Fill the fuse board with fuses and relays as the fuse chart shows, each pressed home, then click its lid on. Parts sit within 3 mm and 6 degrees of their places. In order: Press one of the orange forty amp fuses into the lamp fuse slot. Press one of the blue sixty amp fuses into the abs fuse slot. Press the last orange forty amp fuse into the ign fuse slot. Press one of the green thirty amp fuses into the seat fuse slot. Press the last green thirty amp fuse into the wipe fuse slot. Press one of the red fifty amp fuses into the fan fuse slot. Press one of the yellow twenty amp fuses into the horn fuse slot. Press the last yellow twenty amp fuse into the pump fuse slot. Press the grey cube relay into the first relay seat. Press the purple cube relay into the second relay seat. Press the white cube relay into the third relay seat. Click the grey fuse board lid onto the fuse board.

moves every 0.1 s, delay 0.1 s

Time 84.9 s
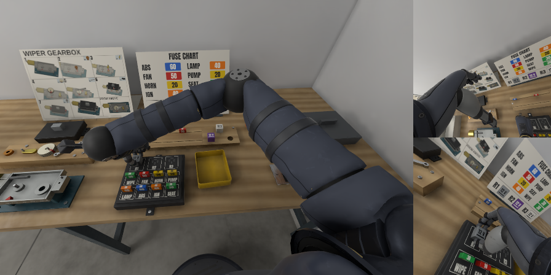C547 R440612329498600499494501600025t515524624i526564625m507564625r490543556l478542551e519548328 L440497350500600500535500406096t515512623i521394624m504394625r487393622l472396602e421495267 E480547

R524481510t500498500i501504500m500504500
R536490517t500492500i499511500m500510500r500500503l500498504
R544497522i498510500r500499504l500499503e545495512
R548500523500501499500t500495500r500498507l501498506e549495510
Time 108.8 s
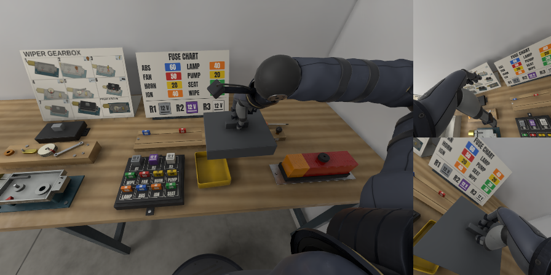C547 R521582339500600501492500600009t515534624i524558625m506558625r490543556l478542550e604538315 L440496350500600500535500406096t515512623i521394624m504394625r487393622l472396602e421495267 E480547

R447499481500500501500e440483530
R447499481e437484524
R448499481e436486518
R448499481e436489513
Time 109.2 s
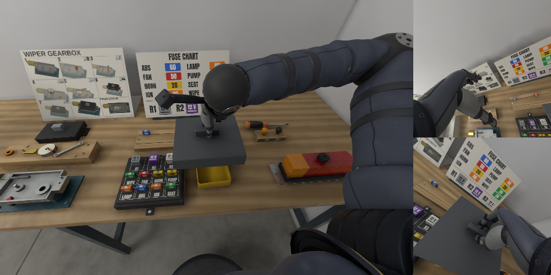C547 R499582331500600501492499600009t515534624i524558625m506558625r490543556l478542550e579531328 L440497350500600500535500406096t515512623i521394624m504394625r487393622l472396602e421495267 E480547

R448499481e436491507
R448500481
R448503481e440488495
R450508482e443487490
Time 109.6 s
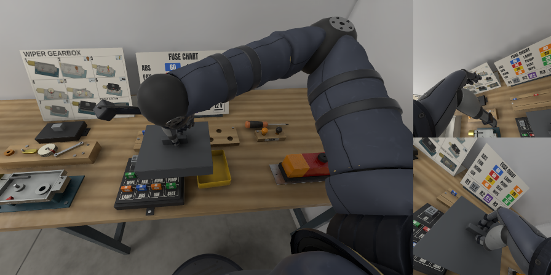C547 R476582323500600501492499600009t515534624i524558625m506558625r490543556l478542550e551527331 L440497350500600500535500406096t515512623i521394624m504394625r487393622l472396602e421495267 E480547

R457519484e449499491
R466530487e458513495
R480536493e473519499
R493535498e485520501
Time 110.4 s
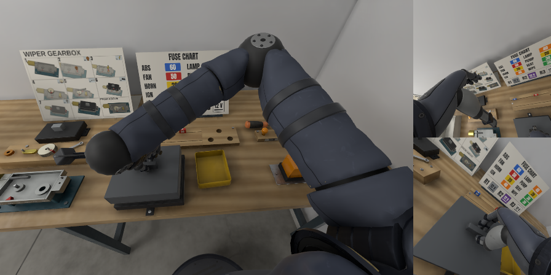C547 R455602315500600501492499600009t515534624i524558625m506558625r490543556l478542550e525533329 L440497350500600500535500406096t515512623i521394624m504394625r487393622l472396602e421495267 E480547

Rt501518494i498490497m500492497
hold
R500499500
R500499500
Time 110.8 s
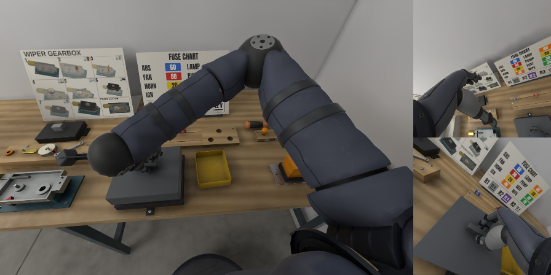C547 R456602315500600501492499600009t514534624i524558626m506559625r490543556l478542550e525533329 L440497350500600500535500406096t515512623i521394624m504394625r487393622l472396602e421495267 E480547

R501499500
R503500500501500501500
R504501500501500502500
R503501500
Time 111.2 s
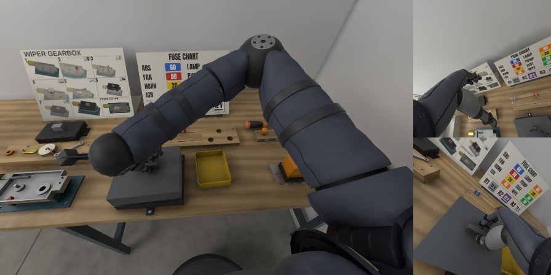C547 R456603315499600501492499600009t514534624i524558626m506559625r490543556l478542550e526533329 L440497350500600500535500406096t515512623i521394624m504394625r487393622l472396602e421495267 E480547

R501502500
R500503500
R499504499
R499505499
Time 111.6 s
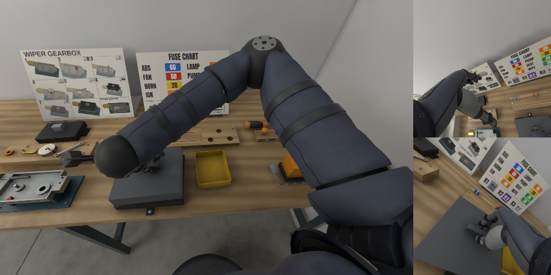C547 R457604316498600501492498600009t514534624i523558626m506559625r490543556l478542550e526534329 L440497350500600500535500406096t515512623i521394624m504394625r487393622l472396602e421495267 E480547

R500506500
hold
hold
R500500500
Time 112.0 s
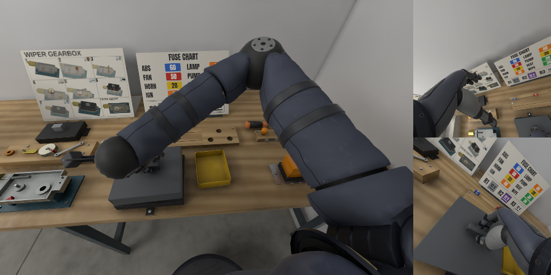C547 R456604316497600502492498600009t514534624i523558626m506558625r490543556l478542550e526534330 L440496350500600500535500406096t515512623i521394624m504394625r487393622l472396602e421495268 E480547

R501496500
R500496500
hold
hold
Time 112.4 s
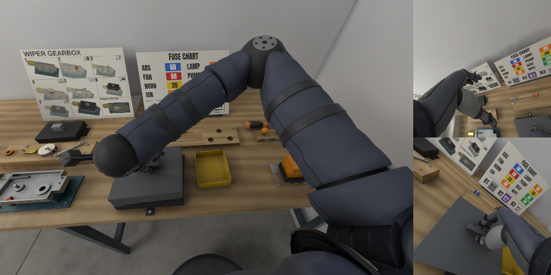C547 R457603315498600501492499600009t514534624i523558626m506559625r490543556l478542550e527533329 L440497350500600500535500406096t515512623i521394624m504394625r487393622l472396602e421495267 E480547

Rt503518494i498490496m500491496
hold
hold
hold
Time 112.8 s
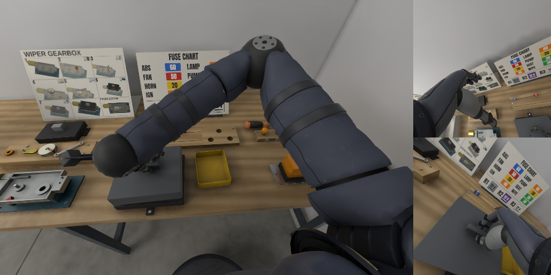C547 R457603316498600501492498600009t514534624i523558626m507558625r490543556l478542550e526533329 L440497350500600500535500406096t515512623i521394624m504394625r487393622l472396602e421495267 E480547

R501499499
hold
hold
hold
R500500500500502500500
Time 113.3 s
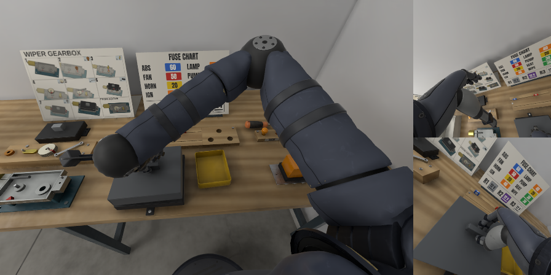C547 R457603315498600501492498600009t514534624i523558626m507558625r490543556l478542550e526533329 L440497350500600500535500406096t515512623i521394624m504394625r487393622l472396602e421495267 E480547

R500500500501503500500
hold
R500501500
R501503500
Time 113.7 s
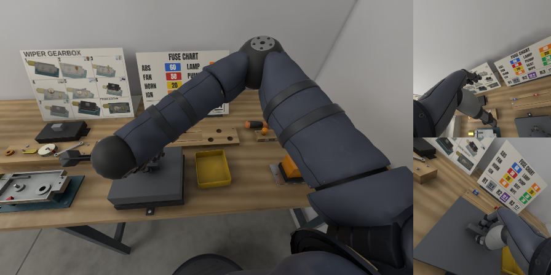C547 R457603315498600502494498600009t515534624i523558626m507558625r490543556l478542550e526534329 L440497350500600500535500406096t515512623i521394624m504394625r487393622l472396602e421495267 E480547

R501504500
R500504500
R500504500
R500502499
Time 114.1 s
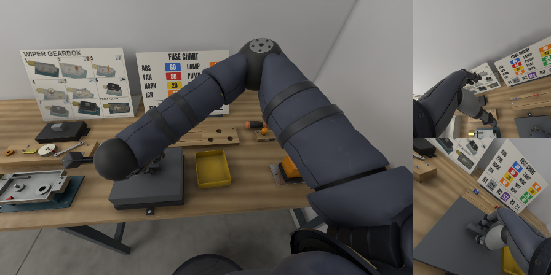C547 R457605316498600502495498600009t515534624i523558626m507558625r490543556l478542550e525535329 L440497350500600500535500406096t515512623i521394624m504394625r487393622l472396602e421495267 E480547

hold
hold
hold
R500506500t504521492i498489495m499490495
R500511500t504522491
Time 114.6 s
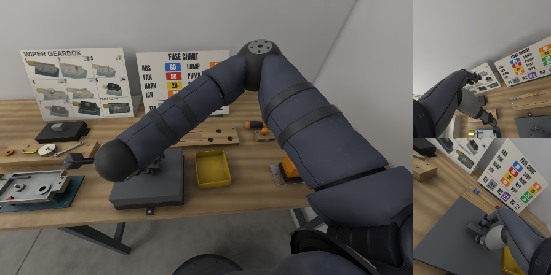C547 R457605315498600502495498600009t515534624i523558625m507558625r490543556l478542550e525535329 L440497350500600500535500406096t515512623i521394624m504394625r487393622l472396602e421495267 E480547

R500515500
R500519500t503523491i499490496
R500519500t503522492
hold
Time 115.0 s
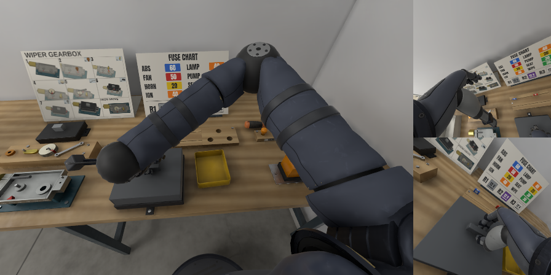C547 R456606316497600503495497600008t514535623i523558625m506559625r490543556l478542550e524537331 L440496350500600500535500406096t515512623i521394624m504394625r487393622l472396602e420495268 E480547

hold
R500509501t502516495i498491497m499492497e498500499
R500499501t501506498i499497499m500497499e499494498
R500490500t500499500i500501500m500501500
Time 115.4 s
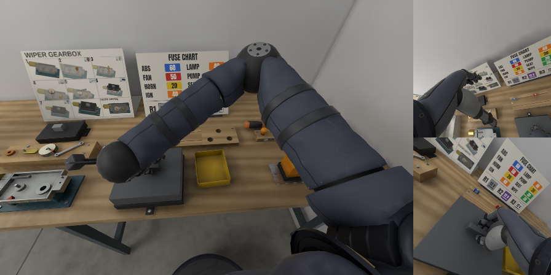C547 R456606316497600503495497600008t514535623i524558625m506559625r490543556l478542550e525536330 L440496350500600500535500406096t515512623i521394624m504394625r487393622l472396602e420495268 E480547

R501479500t500499500i500502500m500502500
R504461500500500500500t500498500i500504500m500503500
R509451500499499499500t500497499i500505500m500505500
R519451501t500488500i500513500m500512500r500498504l500498504e527472498
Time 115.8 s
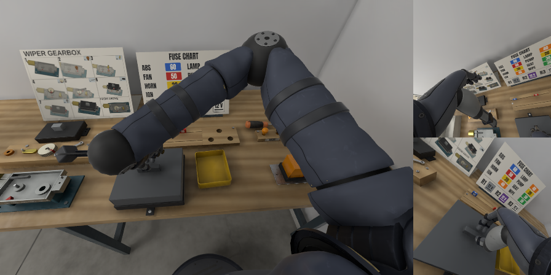C547 R457597316498600502494498600013t514533624i523560625m506561625r490543556l478542550e527530329 L440496350500600500535500406096t515512623i521394624m504394625r487393622l472396602e421495267 E480547

R529457503499499499500t501480500i500519500m500519500r500499503l500499503e535475498
R532466503499499499500t501476501i500524500m500524500r500498507l501498506e537481499
R529474502499499499500r500499504l501499503
R521482501m500509500r500500504l500500502e523489497
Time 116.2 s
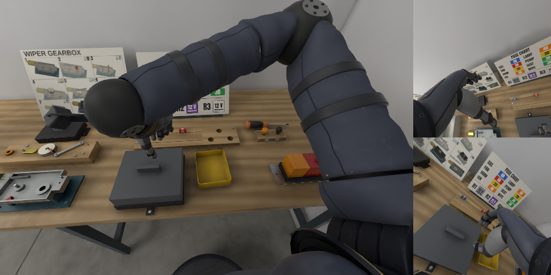C547 R468579316499600501493499600052t515514624i523580625m506580625r490542560l478540554e541520328 L440496350500600500535500406096t515512623i521394624m504394625r487393622l472396602e421495267 E480547

R512489501r500500502l500500502e515489496
R505496500r500500502e507493497
R501499500r500500502
Rr500500502l500500502
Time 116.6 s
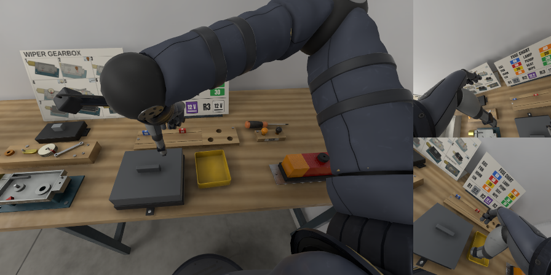C547 R474573317500600500492500600070t515504624i524589625m506589625r490541564l478539558e548516327 L440496350500600500535500406096t515512623i521394624m504394625r487393622l472396602e421495267 E480547

Rr500499501
Rr500499501
hold
Rl501500500
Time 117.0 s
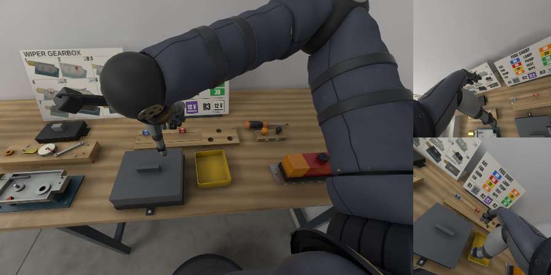C547 R474573317500600500492500600070t515504624i524589625m506589625r490540566l478539559e548516327 L440496350500600500535500406096t515512623i521394624m504394625r487393622l472396602e421495267 E480547

hold
hold
hold
hold
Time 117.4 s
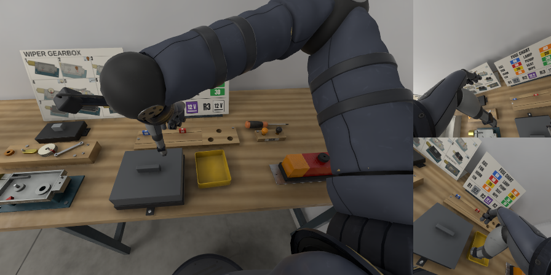C547 R474573317500600500492500600070t515504624i524589625m506589625r490540566l479539559e548516327 L440496350500600500535500406096t515512623i521394624m504394625r487393622l472396602e421495267 E480547

hold
hold
hold
hold
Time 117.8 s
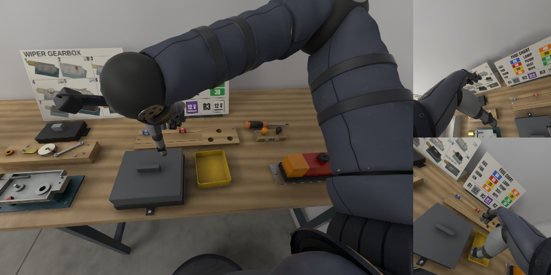C547 R474573317500600500492500600070t515504624i524589625m506589625r490540566l479539559e548516327 L440496350500600500535500406096t515512623i521394624m504394625r487393622l472396602e421495267 E480547

done
